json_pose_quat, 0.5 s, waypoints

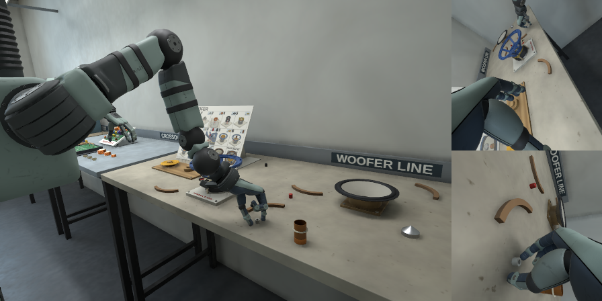R 444 -341 14, -10 -37 -92, 92 -39 5, 14, tips 12 20 105, 13 57 106, 5 36 62, -8 34 55. L 411 321 173, 1 0 -100, -34 94 -1, 81, tips 13 18 100, 17 -93 103, 3 -97 101, -11 -97 98. Base. Camera -45 -718 351, 70 68 -23, 68 -73 -7
{"right": {"position": [0.444, -0.341, 0.014], "rotation": [0.130, 0.822, 0.535, -0.148], "gripper": 0.014, "thumb": [0.012, 0.020, 0.105], "index": [0.013, 0.057, 0.106], "middle": [0.005, 0.036, 0.062], "ring": [-0.008, 0.034, 0.055]}, "left": {"position": [0.411, 0.321, 0.173], "rotation": [0.006, -0.173, 0.985, -0.003], "gripper": 0.081, "thumb": [0.013, 0.018, 0.100], "index": [0.017, -0.093, 0.103], "middle": [0.003, -0.097, 0.101], "ring": [-0.011, -0.097, 0.098]}, "base": [0.000, 0.000, 0.000]}

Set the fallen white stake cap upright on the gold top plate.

{"right": {"position": [0.448, -0.337, 0.014], "rotation": [0.134, 0.820, 0.537, -0.143], "gripper": 0.011, "thumb": [0.014, 0.023, 0.104], "index": [0.013, 0.056, 0.105]}, "left": {"position": [0.411, 0.320, 0.173], "thumb": [0.012, 0.017, 0.100], "index": [0.017, -0.096, 0.101], "middle": [0.003, -0.096, 0.101], "ring": [-0.011, -0.098, 0.098]}}
